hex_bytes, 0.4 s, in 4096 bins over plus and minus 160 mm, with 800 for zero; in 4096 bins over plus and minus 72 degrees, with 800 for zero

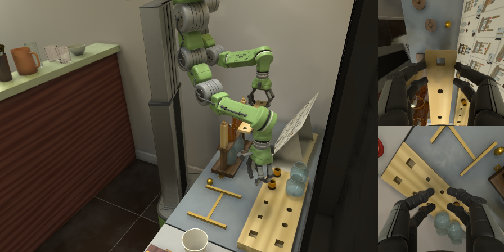R 220 726 812, 0 100 0, -30 0 95, 24, tips 19 -20 146, 18 20 147, -18 20 146, -18 -20 147. L 328 660 1294, 1 100 0, 87 -1 -49, 52, tips 18 33 146, 18 -35 146, -18 -35 147, -18 34 146. Base. Camera 878, -3 51 86, 100 6 0

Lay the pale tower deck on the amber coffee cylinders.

800800800800800800D048008008008008008008008008008008008006526044597FF8007F8B4E800800800800800800800800800800800800800800800
